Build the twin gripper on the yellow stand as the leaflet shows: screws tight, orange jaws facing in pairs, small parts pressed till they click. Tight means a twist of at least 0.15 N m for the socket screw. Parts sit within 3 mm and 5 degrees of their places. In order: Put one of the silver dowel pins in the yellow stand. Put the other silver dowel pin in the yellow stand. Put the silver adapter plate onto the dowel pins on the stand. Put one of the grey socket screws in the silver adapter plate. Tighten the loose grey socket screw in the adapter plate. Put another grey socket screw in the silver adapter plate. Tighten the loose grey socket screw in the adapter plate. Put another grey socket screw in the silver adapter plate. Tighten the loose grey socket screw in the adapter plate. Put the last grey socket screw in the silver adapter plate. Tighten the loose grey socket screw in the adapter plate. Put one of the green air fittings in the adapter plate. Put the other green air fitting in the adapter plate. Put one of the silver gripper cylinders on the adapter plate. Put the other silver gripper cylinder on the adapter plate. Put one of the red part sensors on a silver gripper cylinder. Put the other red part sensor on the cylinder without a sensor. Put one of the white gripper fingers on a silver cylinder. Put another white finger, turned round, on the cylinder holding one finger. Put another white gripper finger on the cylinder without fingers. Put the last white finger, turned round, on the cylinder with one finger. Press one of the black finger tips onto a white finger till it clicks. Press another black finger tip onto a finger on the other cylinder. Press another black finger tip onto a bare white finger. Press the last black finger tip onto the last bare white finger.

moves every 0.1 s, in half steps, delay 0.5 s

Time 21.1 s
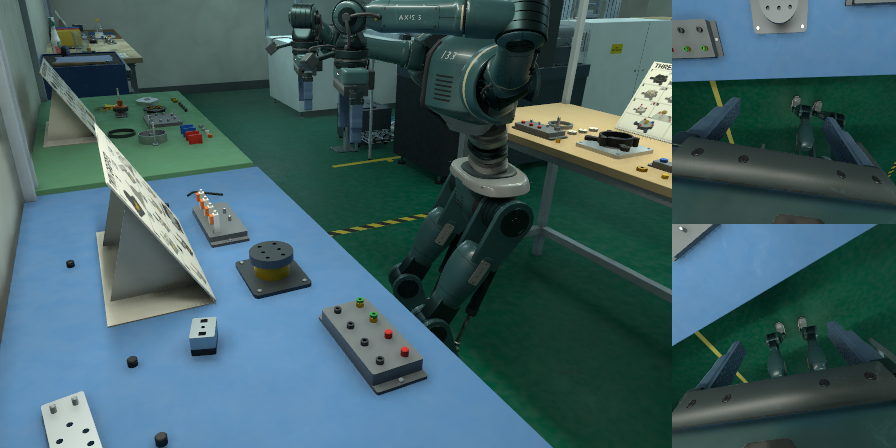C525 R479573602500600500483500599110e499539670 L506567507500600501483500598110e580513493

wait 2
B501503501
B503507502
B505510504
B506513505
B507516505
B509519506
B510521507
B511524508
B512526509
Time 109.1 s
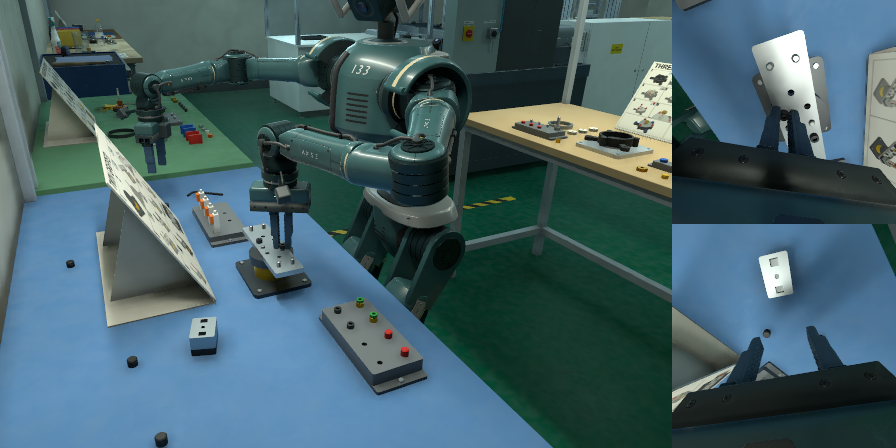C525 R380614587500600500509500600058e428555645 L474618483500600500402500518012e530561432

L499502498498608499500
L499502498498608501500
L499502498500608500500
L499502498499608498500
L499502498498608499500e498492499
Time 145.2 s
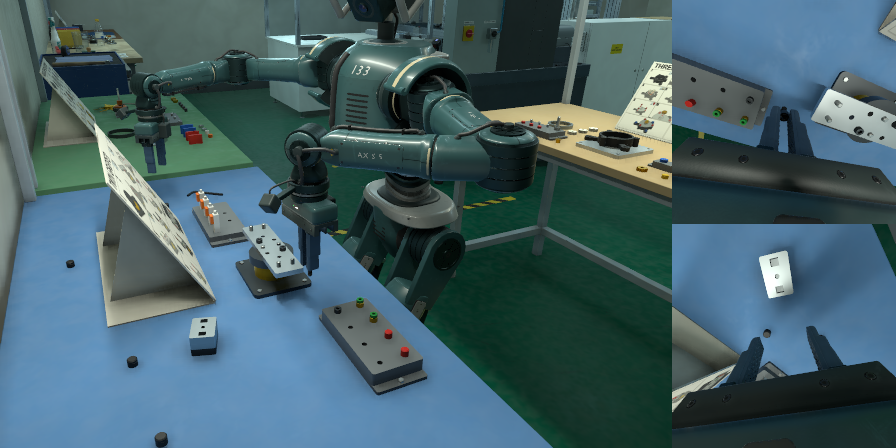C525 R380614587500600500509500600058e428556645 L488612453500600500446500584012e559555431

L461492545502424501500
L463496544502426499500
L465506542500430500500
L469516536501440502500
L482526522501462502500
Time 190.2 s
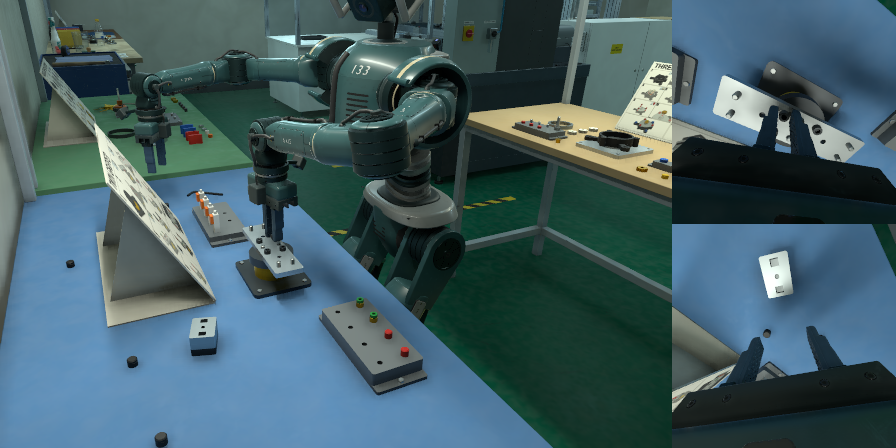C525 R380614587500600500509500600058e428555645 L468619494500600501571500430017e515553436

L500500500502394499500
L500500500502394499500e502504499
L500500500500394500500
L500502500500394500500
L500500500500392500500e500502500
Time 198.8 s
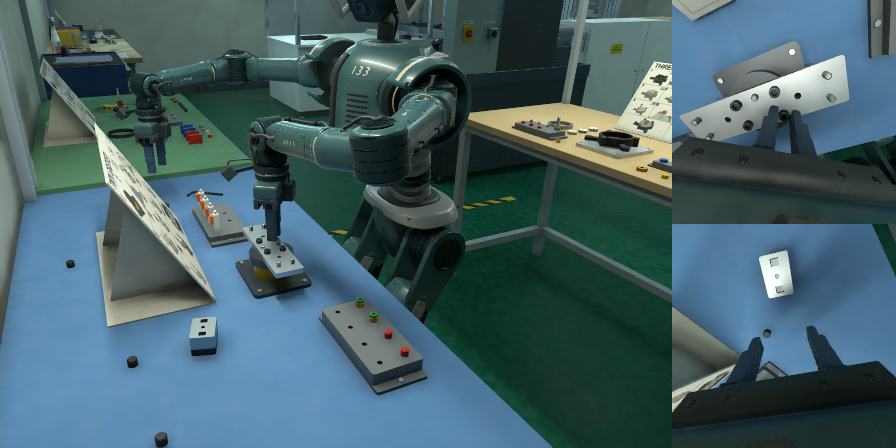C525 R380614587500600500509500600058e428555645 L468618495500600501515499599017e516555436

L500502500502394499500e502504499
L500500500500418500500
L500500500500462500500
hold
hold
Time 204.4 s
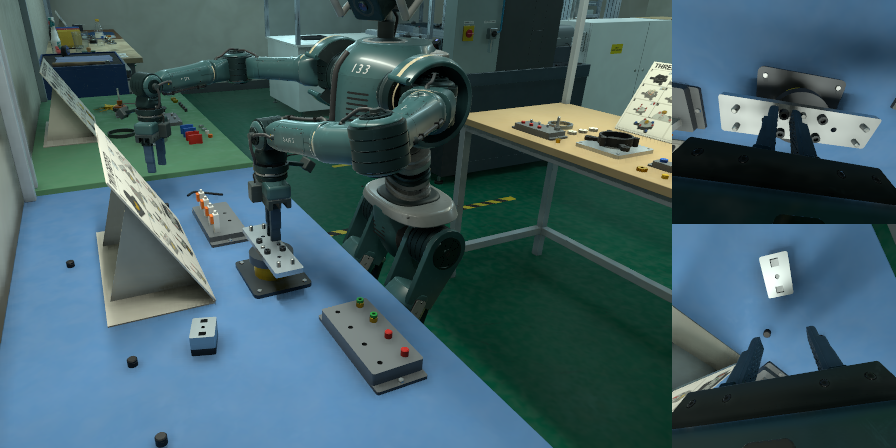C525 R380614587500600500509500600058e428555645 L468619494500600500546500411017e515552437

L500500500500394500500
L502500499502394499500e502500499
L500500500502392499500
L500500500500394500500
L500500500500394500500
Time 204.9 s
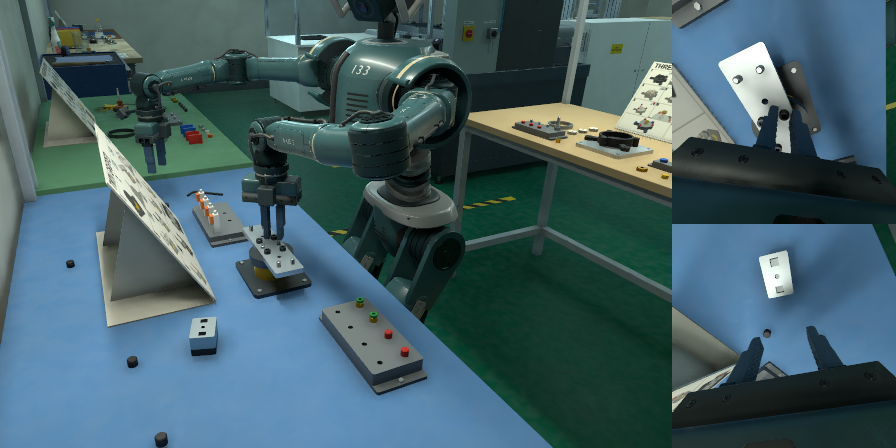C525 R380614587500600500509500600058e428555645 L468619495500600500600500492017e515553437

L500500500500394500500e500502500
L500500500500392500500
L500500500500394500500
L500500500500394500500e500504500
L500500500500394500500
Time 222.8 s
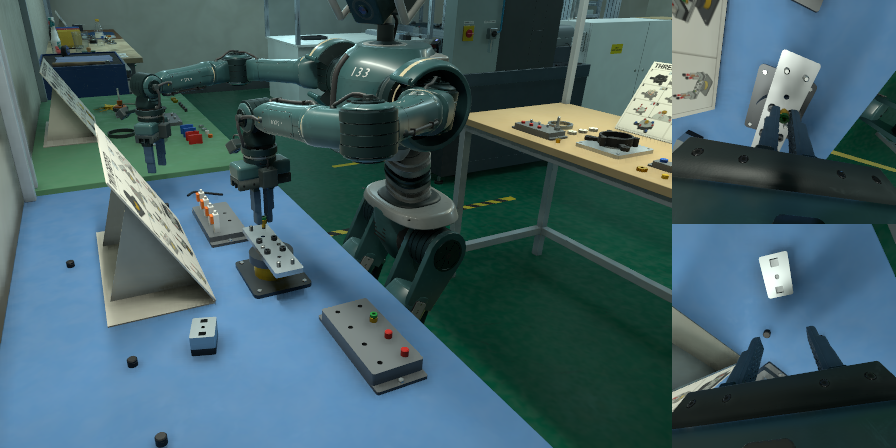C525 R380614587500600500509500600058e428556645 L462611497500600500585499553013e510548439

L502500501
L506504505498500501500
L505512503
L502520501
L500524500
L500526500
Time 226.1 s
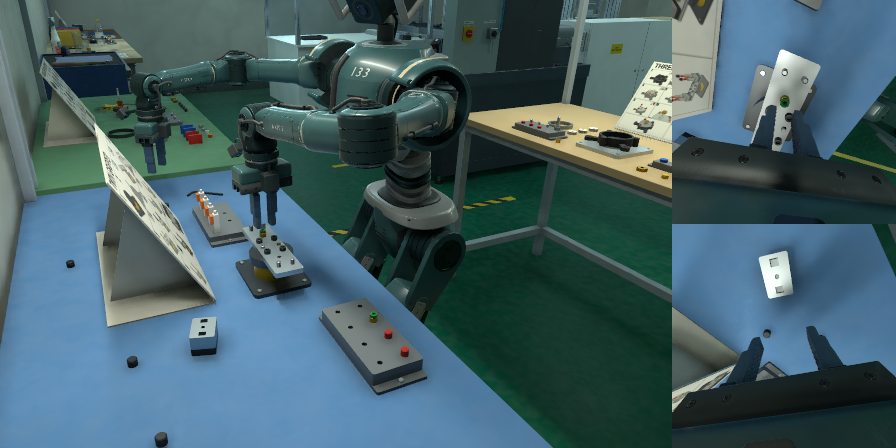C525 R380614587500600500509500600058e428556645 L464612495500600500585500553026e512549438

L575508417
L577508414
L579508414
L575508417
L572512420e594514543
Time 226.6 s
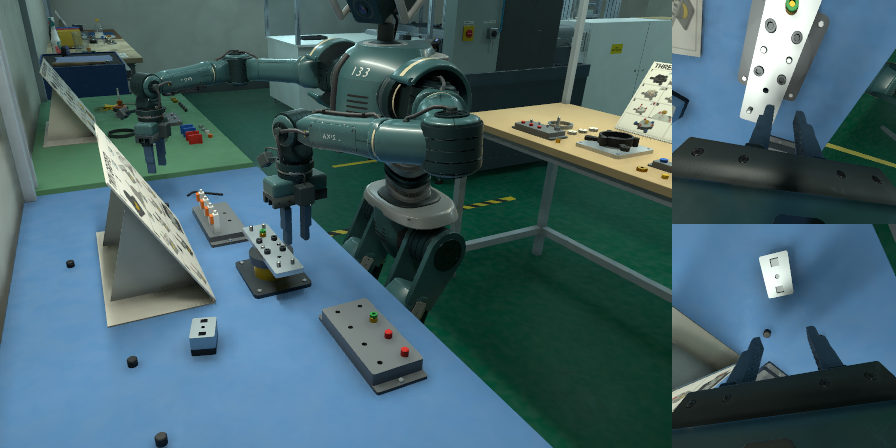C525 R380614587500600500509500600058e428556645 L483612475500600500585500553027e544550430

L568518427e575516542
L554526442
L537534457
L520536477
L508532491
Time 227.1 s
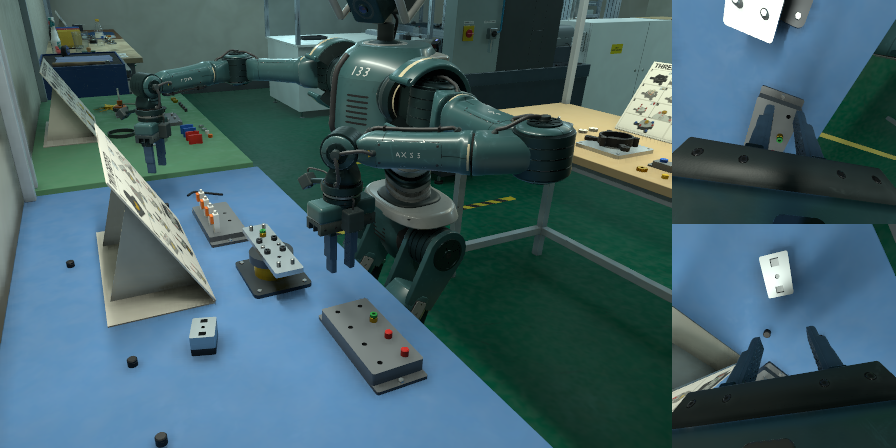C525 R380614587500600500509500600058e428556645 L502613454499600500585500553027e578554436

L502520499
hold
L498500501500500500500
hold
hold
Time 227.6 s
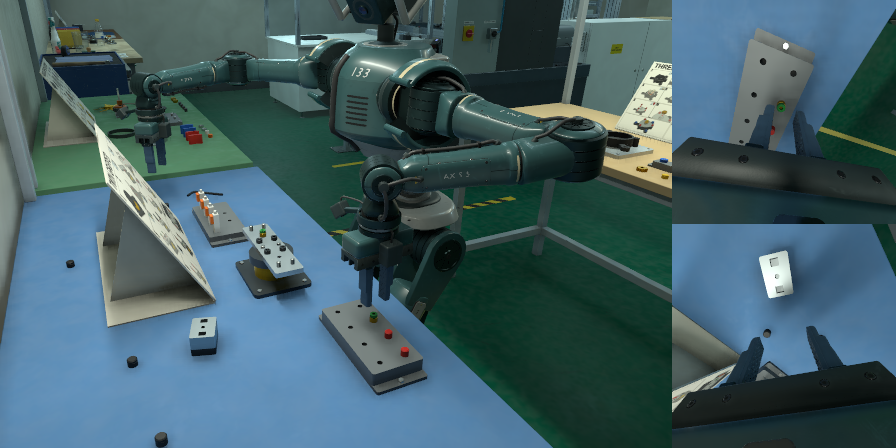C525 R380613587500600500509500600058e428556645 L516620438500600501585500553027e591556444

hold
L497508497
L494516493
L496522495
L499522498501500502473
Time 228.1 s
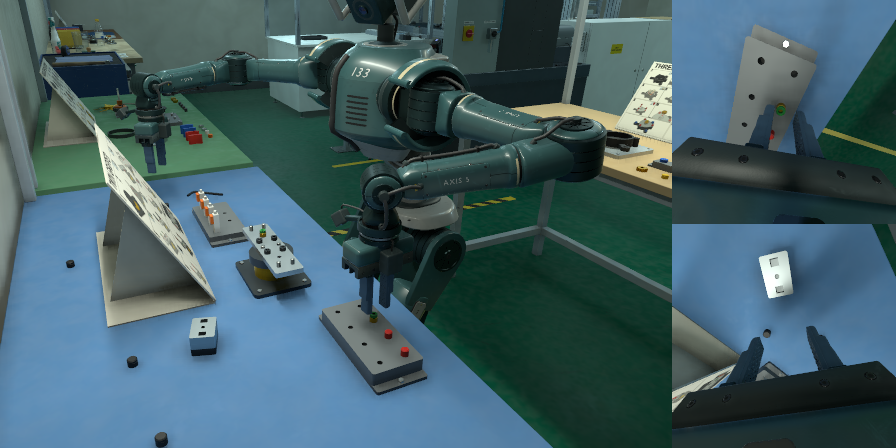C525 R380614587500600500509500600058e428556645 L516624438500600500585500553027e590556444

L500514500
L500504500500500500500
hold
hold
hold
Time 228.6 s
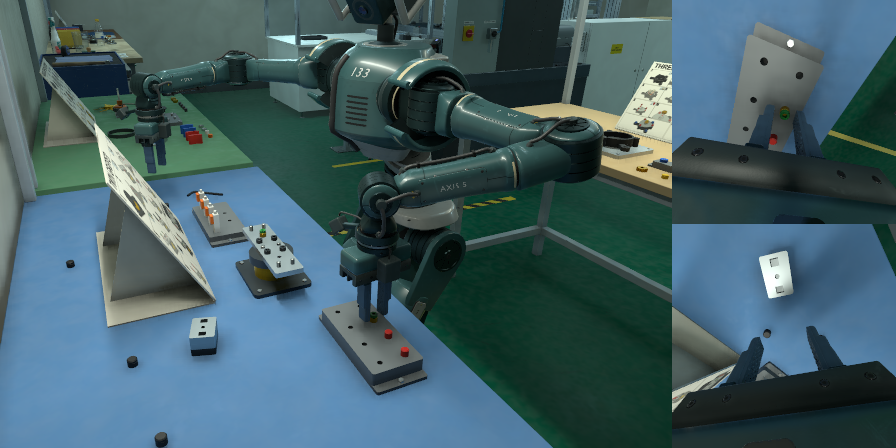C525 R380614587500600500509500600058e428556645 L515627437500600500585500553027e589555443

L500498500
L500490500
L499480502
L490468509
L477460520
L453458539
L432460558
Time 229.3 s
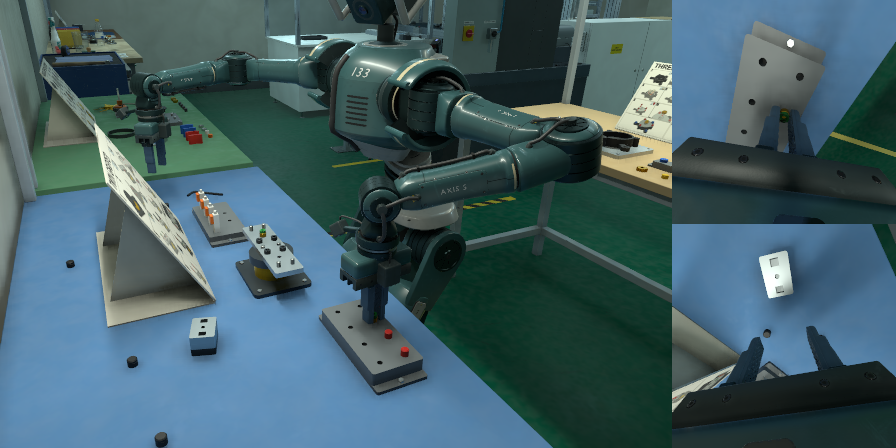C525 R380614587500600500509500600058e428556645 L515628437499600501585500553013e589555442

L419466570
L415470573
Re498500501 L414472574e386482467
L412474576e378474476
L414478574e377474487
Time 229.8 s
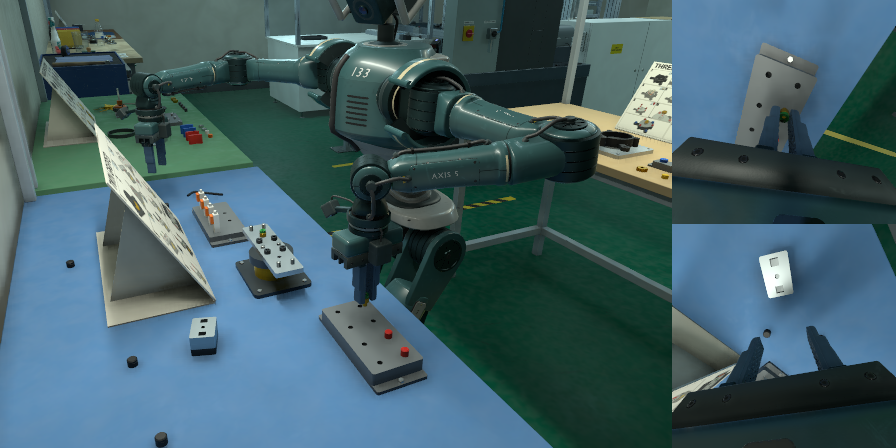C525 R380613587500600500509500600058e428556645 L510620441499600501585501553013e585555440

L421484570e386484496
L438500556
L455516538
L475526520
L490530507
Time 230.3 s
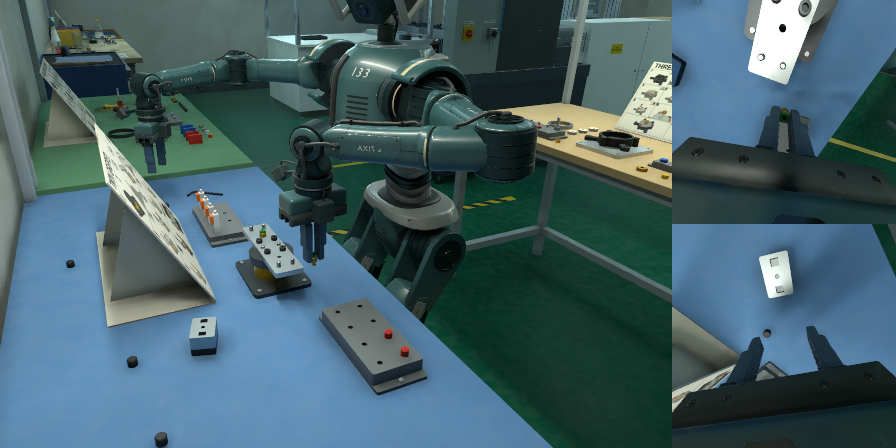C525 R380614587500600500509500600058e428556645 L487611461500600500585500553013e556551431

L498520501
hold
L502500499
hold
hold
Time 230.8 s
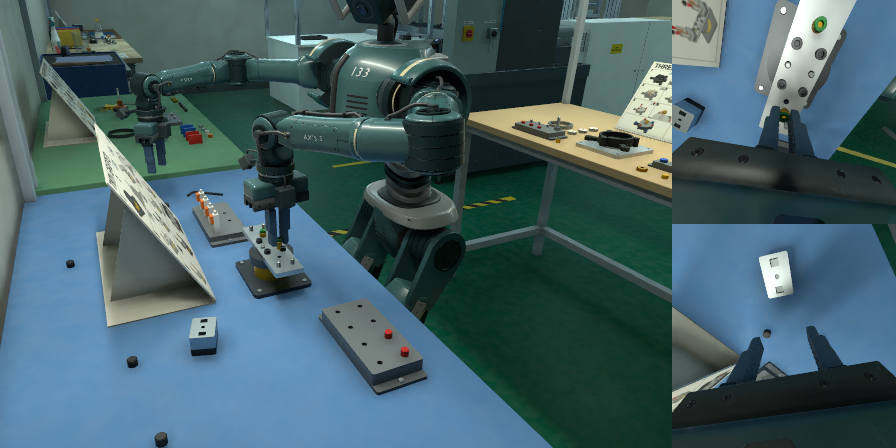C525 R380614587500600500509500600058e428556645 L472613475500600500585500553013e534550431

hold
L501500504
L502502508498500499500
L502510506
L501520502
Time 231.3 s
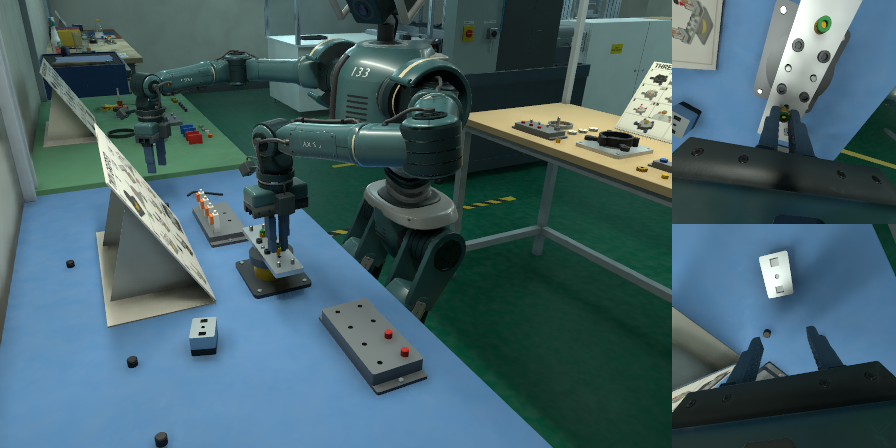C525 R380614587500600500509500600058e428556645 L472615475500600501585500553013e533551431

L499524498
L502524499
L502514499
hold
L502504499
L502496499
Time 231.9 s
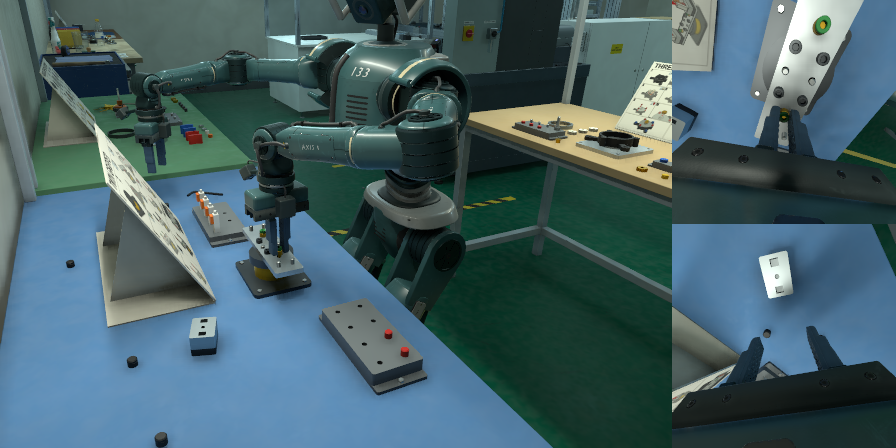C525 R380614587500600500509500600058e428556645 L473618476500600499585500553013e532551431

L502494499
hold
hold
hold
L500494500498500501514
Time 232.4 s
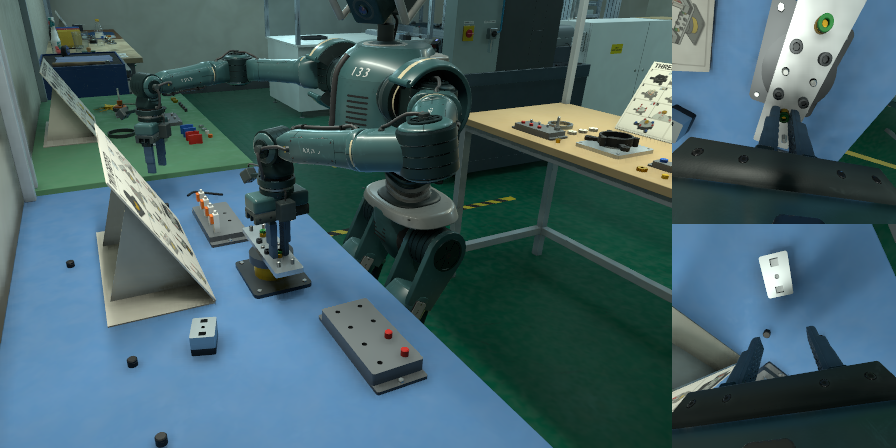C525 R380614587500600500509500600058e428556645 L473619476500600500585500553013e532552431

L500494500498500501508
L500494500500500500500
hold
R498500501 L500498500
R486502502 L500486500
R470504505500502500500 L499474498500498500500
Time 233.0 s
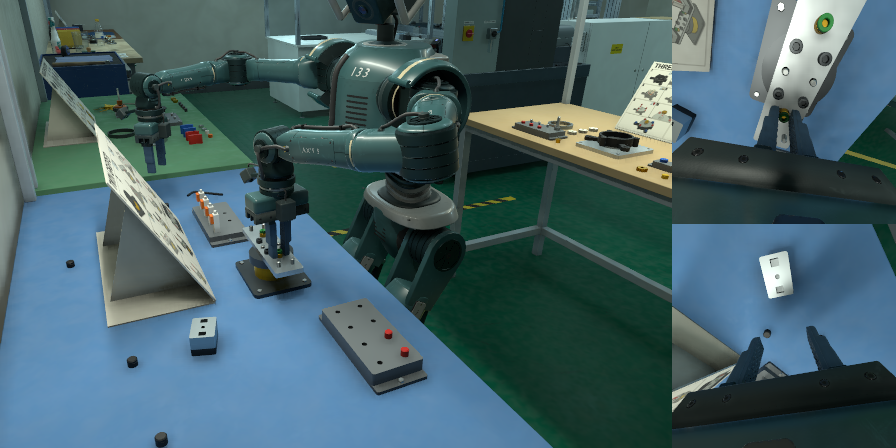C525 R380613587500600500509500600058e428556645 L473618476500600499585501553020e532552431

R448508509 L493466485500488500500
R434512511500504500500 L486464467500476500540e510482499
R438516510 L473468443500456500540e508482500
R452520508502502501500 L462478422502440499540e504488501
R472522504502502501500 L458488410502432499540
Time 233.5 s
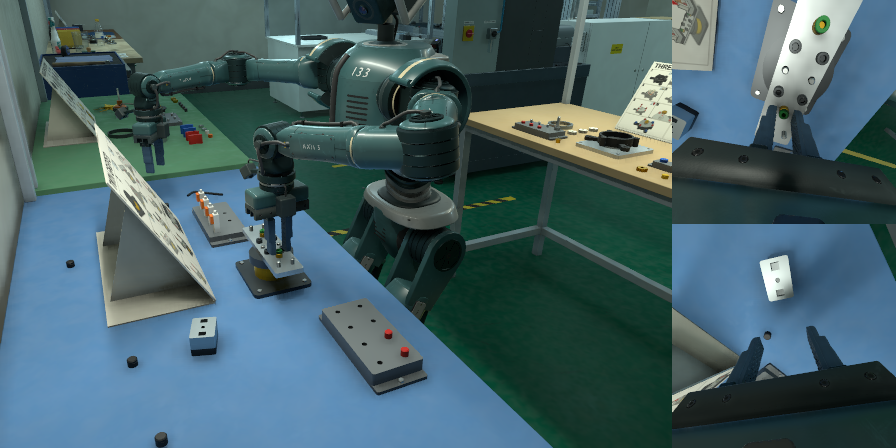C525 R378614588500600500510500600058e428556644 L473616476500600499585501553021e532551431

R490522501 L458494410500430500540
R498514501 L458498408498428501540
L458502410498432501540
L461508418501436502540
L467516431501446502533
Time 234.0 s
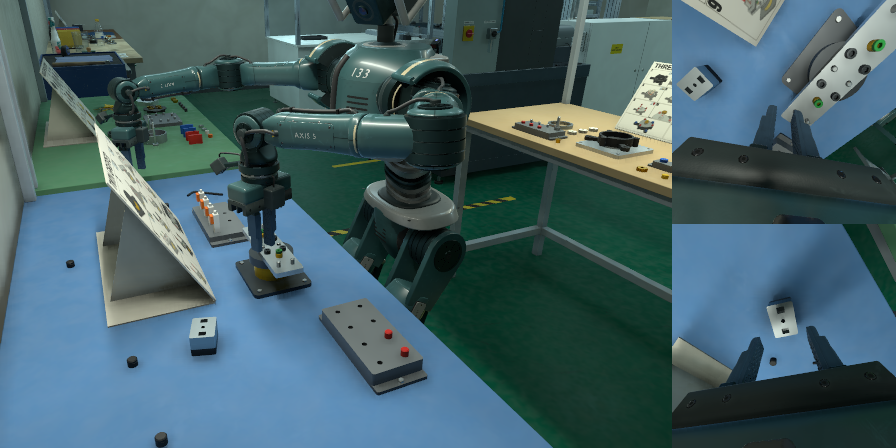C525 R364618590501600501512499599058e424558634 L466608461500600500559500581021e534548431

L477524452498464501500
L489526476498482501500
L495516491
L498506499
L498502501498500501500
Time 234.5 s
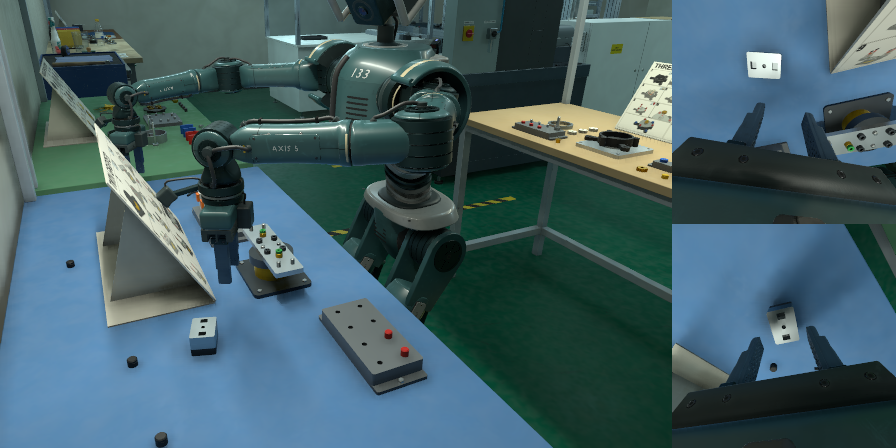C525 R363620590500600501513499599058e424559633 L454609438500600501498499600055e530549432

L501500502
hold
R500502500
R500514500498500501500
R500528500
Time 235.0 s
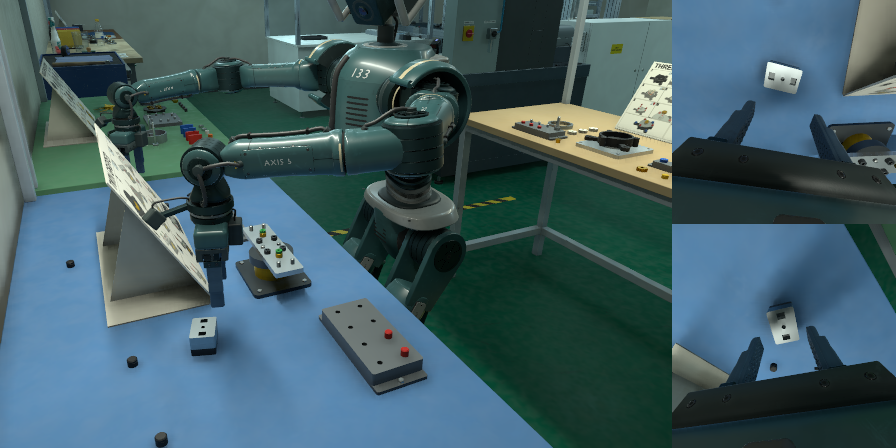C525 R363620590500600501513499599058e424559633 L452613433500600500486500599074e527551433

R498538501
R498542499498500501500
R498540499
R498532501498500501460
R500518500498500501460
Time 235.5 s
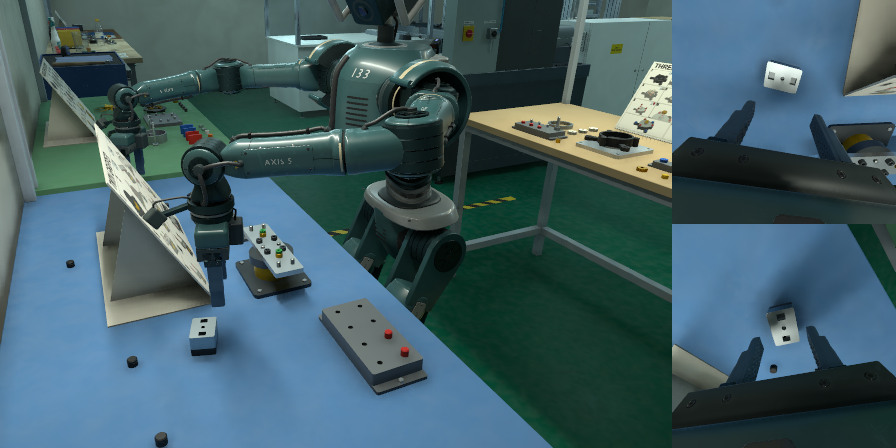C525 R363622590500600500513500599058e424560633 L452613433500600500485500599074e527551433

R500506500500500500460
R500500500500500500460
R500500500500500500490
R500500500500500500490
R500498500500500500490
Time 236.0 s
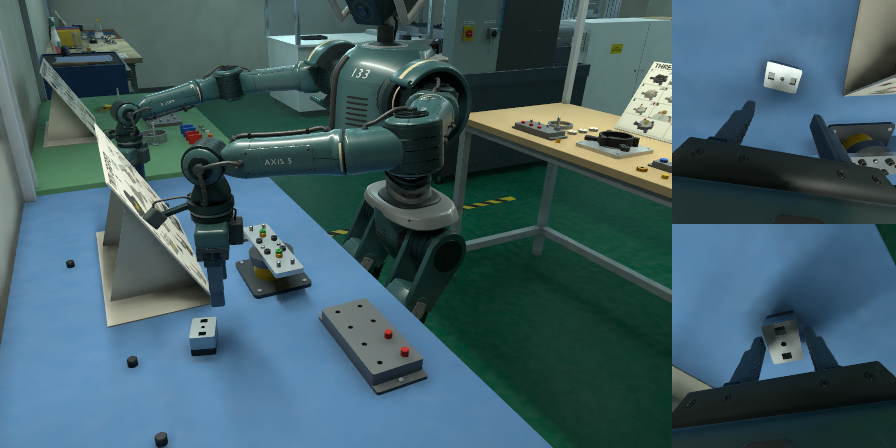C525 R363632591500600499513501599053e424564632 L452613433500600500486500599074e527551433

R500492500
R500482500
R501462498
R508448493500498500500
R525432480500496500500
R544424464500492500500
R565438445500488500500
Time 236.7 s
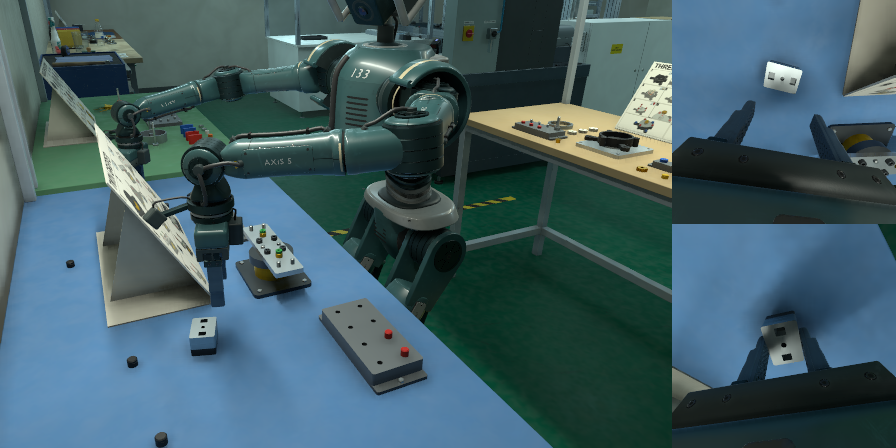C525 R363632591500600499513501599040e424564632 L452613433500600500486500599074e527551433

R579458430501486498500e501480502
R588472424501486498500e498484494
R589478421499486498500e496490487
R590480423499484498500e491490476
R590480423502484499500
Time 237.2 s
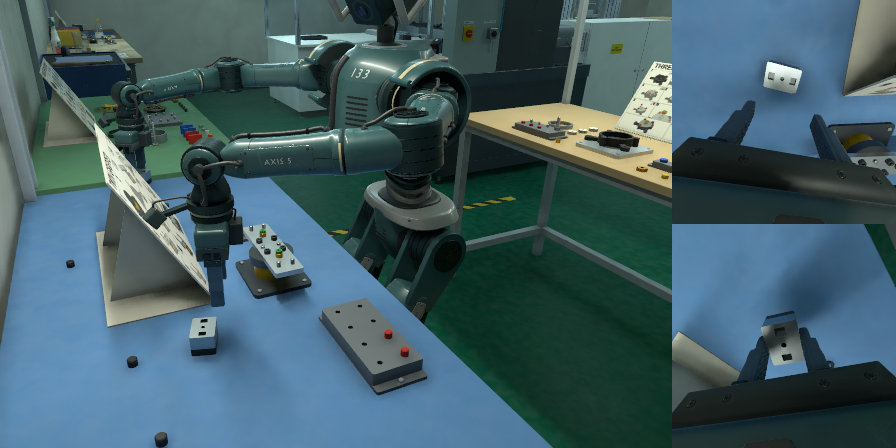C525 R368617586499600499509501600040e425558636 L452613433500600500486500599074e527551433

R591480421502486499500
R590478419499486498500
R590480423499484498500
R590480423500484500500
R587480422500486500500
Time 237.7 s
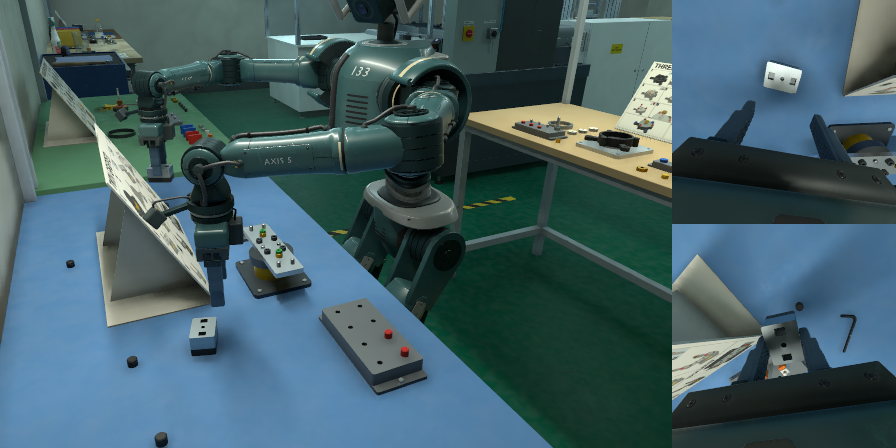C525 R388609568500600499497501600040e424554633 L452613433500600500486500599074e527550433

R589478421500484500500
R590478423502484499500
R590480423502486499500
R590480423499486498500
R590482423499484498500
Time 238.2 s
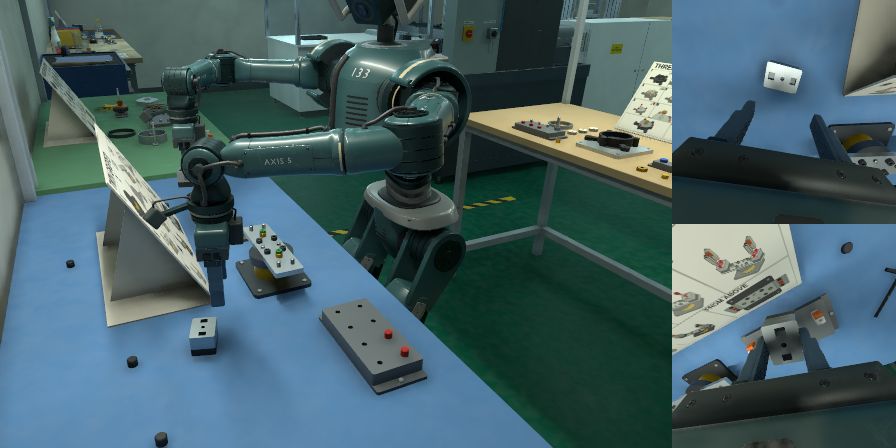C525 R413604546500600500483500599040e421552619 L452613433500600500486500599074e527550433

R583492427500486500500
R574506434500488500500
R555530452498490501500
R535548469498494501500
R516548485
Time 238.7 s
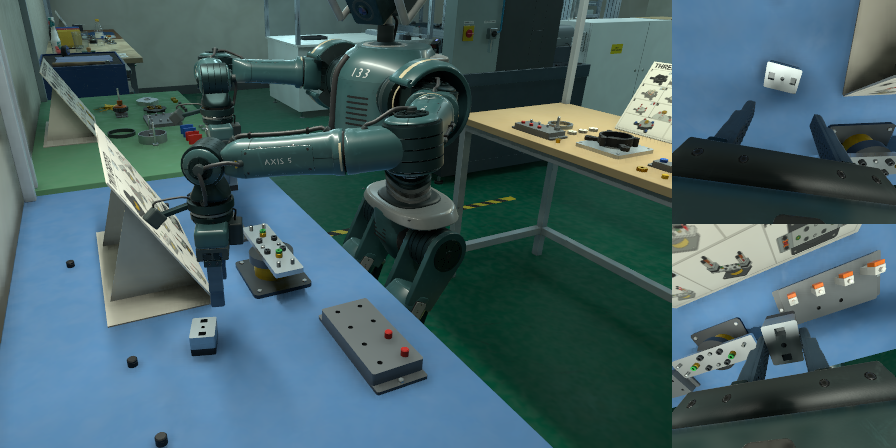C525 R440598523501600501468499595040e423549595 L452613433500600500486500599074e527550433

R505538496
R500520500
L500500500
hold
hold
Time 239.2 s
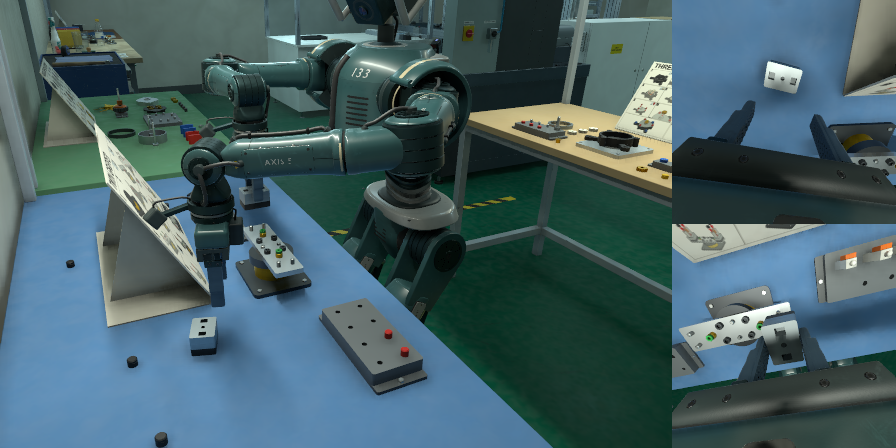C525 R457603507500600501458499591040e429551576 L452613433500600500486500599074e527550433

R500504500 Le500490500
R498510501498498501500
R498512499496500501500
R498514499
R499516498
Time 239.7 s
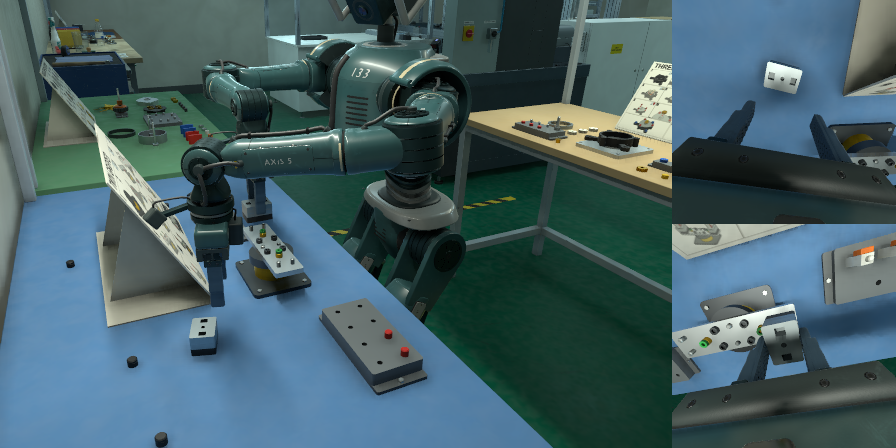C525 R458608506500600500458500591040e430554576 L452613433500600500486500599074e527550433

R500520500
R500522500
R500522500
R500512500
R500508500
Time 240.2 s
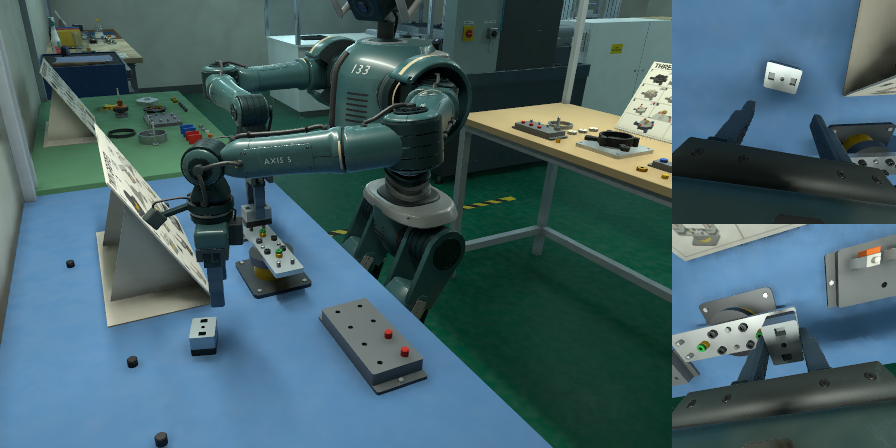C525 R457611506500600499458501591040e429554576 L452613433500600500486500599074e527549433

hold
hold
R500508500500500500515
R500508500500500500509
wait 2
R501496502 L494502495
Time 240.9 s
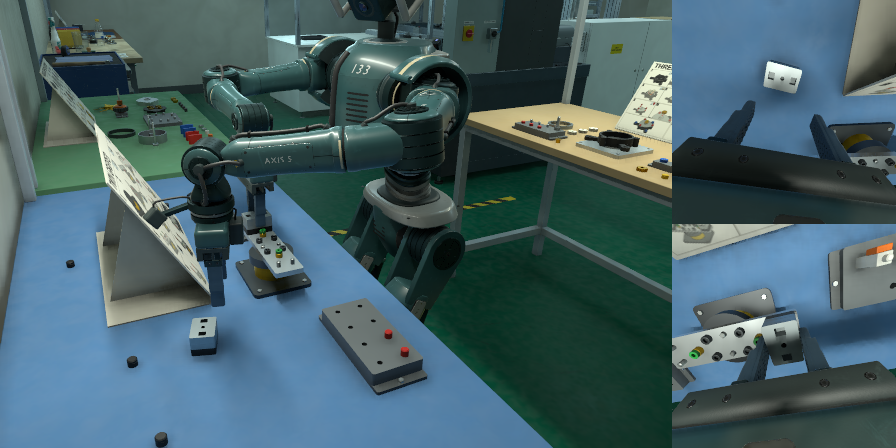C525 R457615506500600499458501591040e429556576 L452613433500600500486500599074e527549433

R501486502 L484508490
R500474500 L475518485
R500466500 L471526481502500501500
R493462506 L476530484
R485462519 L487528491500500500500
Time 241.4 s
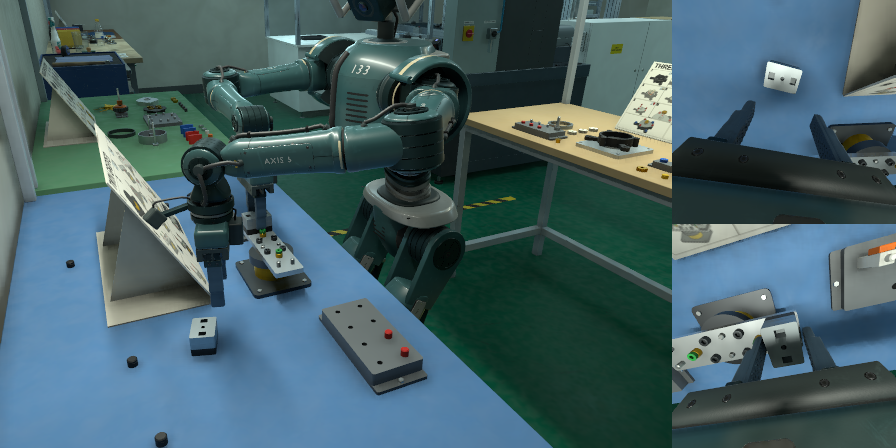C525 R457616506500600499458501591049e430557576 L452613433500600500486500599074e527549433

R470468540499500498481 L495520497
R450480563
R436490580
R432498587
R431504590
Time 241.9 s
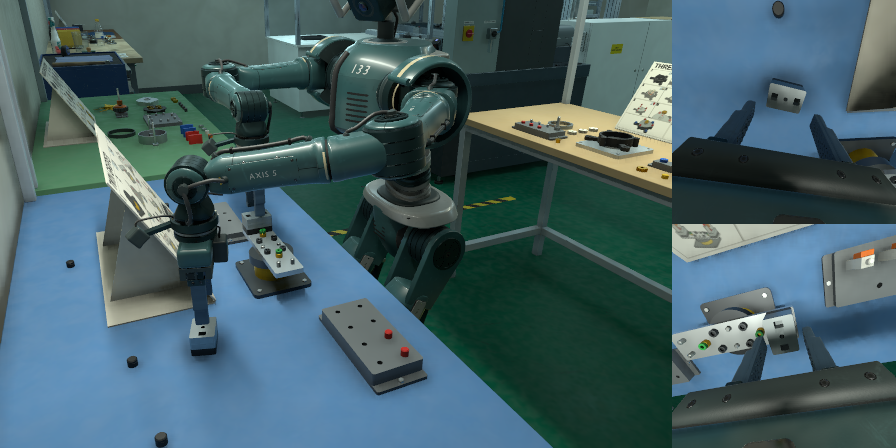C525 R456608507500600499458501591049e429553577 L446619429500600501485499599074e521552434

R429506590
R429504590
R429502590
R430504588
R429504590502498501500
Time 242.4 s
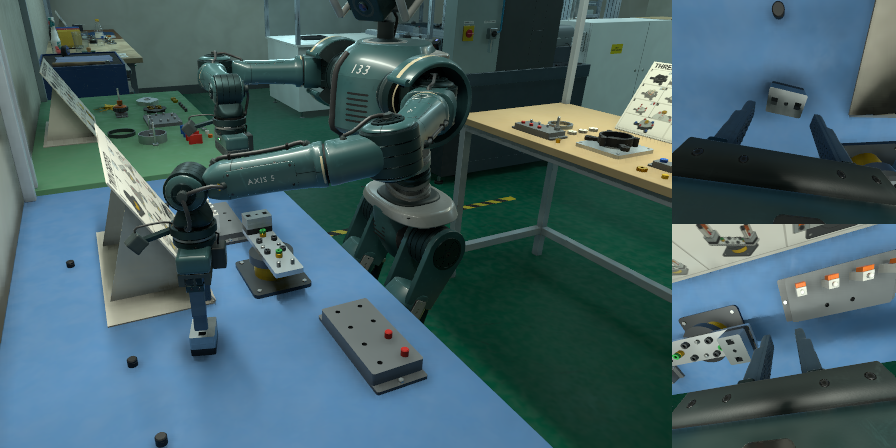C525 R441604527500600498458502591030e422551597 L446621429500600501485499599074e520553435

R429504590
R429502590e523494577
R429502590e525492570
R428504588
R429506590
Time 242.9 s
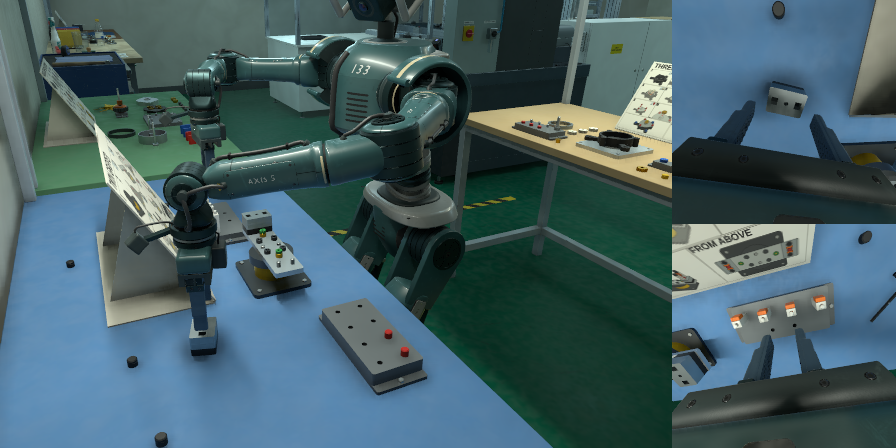C525 R424606549500600498458502591030e422553625 L446621429500600501485499599074e520553435

R429506590
R437510582
R444518571
R459524550
R477528528
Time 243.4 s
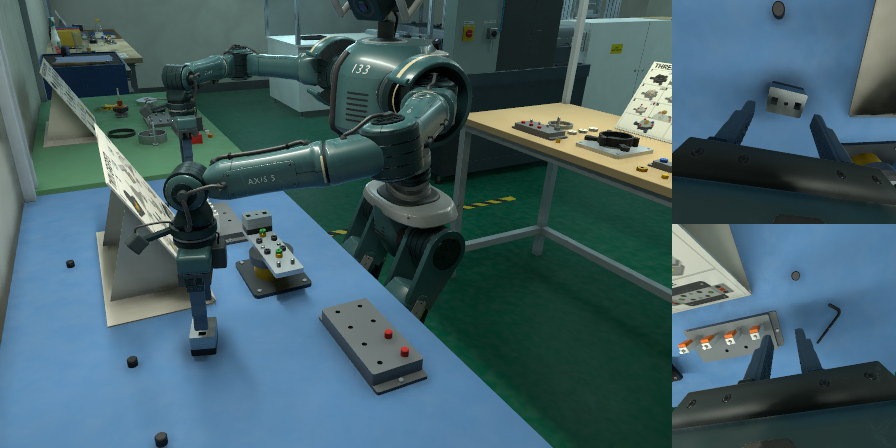C525 R404606574500600499457501590030e429552646 L446621429500600501485499599074e520553435

R489522514
R495512506
hold
hold
hold
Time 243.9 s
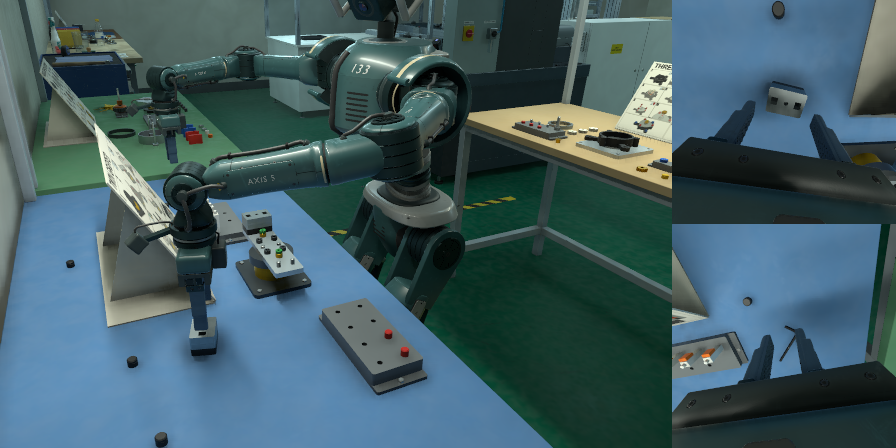C525 R388610595501600500457501590030e434554654 L446621429500600501485499599074e520553435

hold
L498512501
L497526503
L497536503
L496540501
L498538501
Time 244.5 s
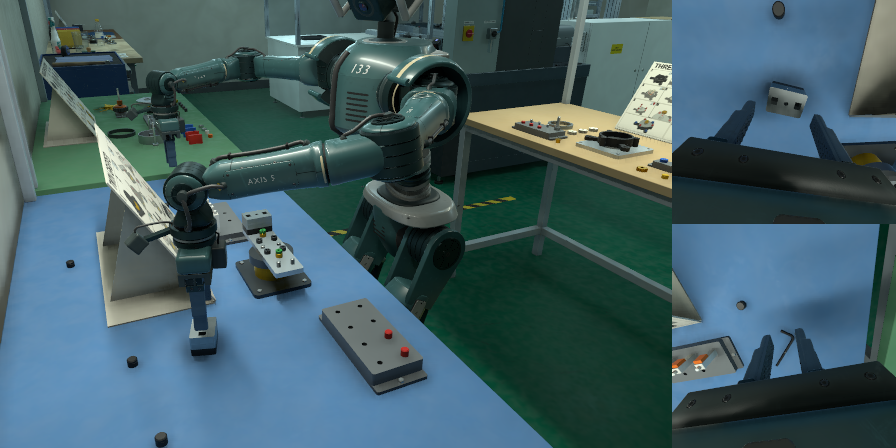C525 R387613597500600500457500590030e434555655 L446621429500600501485499599074e520553435

L498530501501500502460
L500516500499500502460
L500504500498500501460
L500500500500500500460
L500500500500500500490
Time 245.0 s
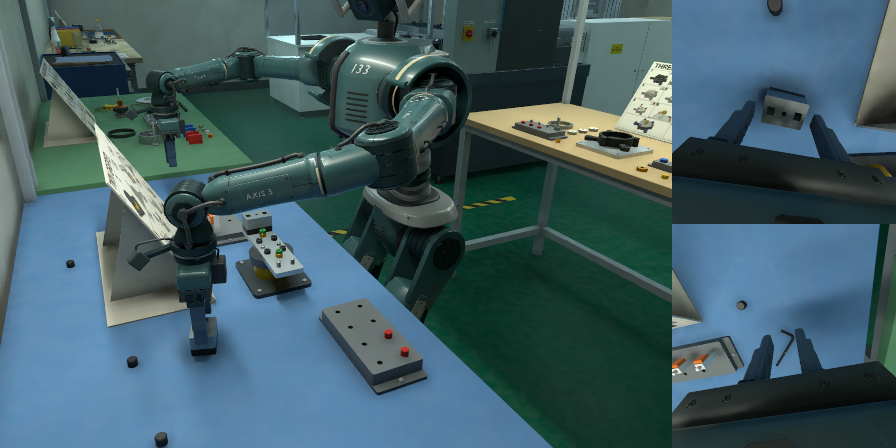C525 R387613596500600500457500590030e434555655 L445629429500600501485499599074e518556435

L500500500500500500490
L500498500500500500490
L500496500
L500488500
L504476505500504500500
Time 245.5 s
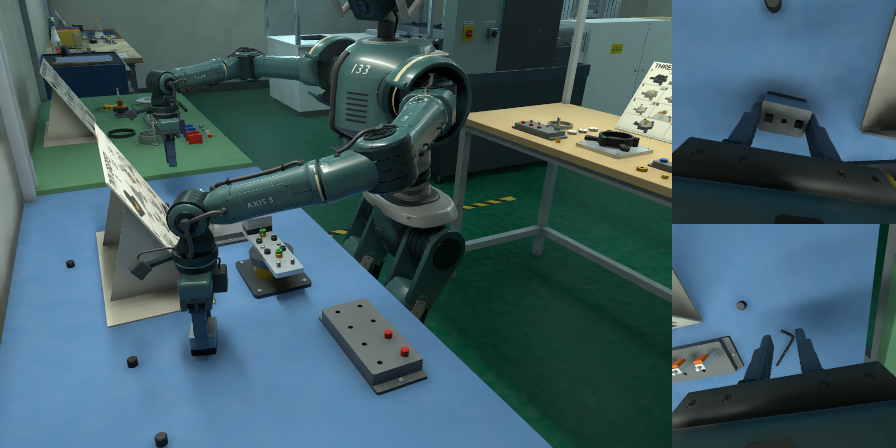C525 R387613596500600500457500590030e434555655 L445632429499600500485500599056e518558436

L510464514500514500500e517476493
L527450534500532500500
L543442554500550500500
L554444569500564500500
L560448576501572498500
L564450581501574498500
L564452581499574498500e542482494
